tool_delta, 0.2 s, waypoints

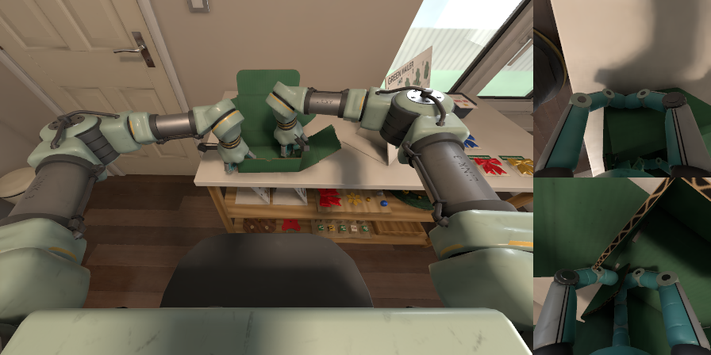R 92 463 503, 20 95 25, -98 20 1, 1, tips 0 -15 132, 4 2 130, -6 1 130. L -103 471 431, -1 96 27, -52 -24 82, 9, tips 0 11 132, 5 2 133, -18 -10 133. Base. Head 0 52. Camera 490, 0 79 62, 100 0 0

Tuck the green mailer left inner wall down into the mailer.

R499500501500500500499t500515491i486492486m519492485 L496500500500499501491t500487490i478507483m519511484 B500500500 E500500
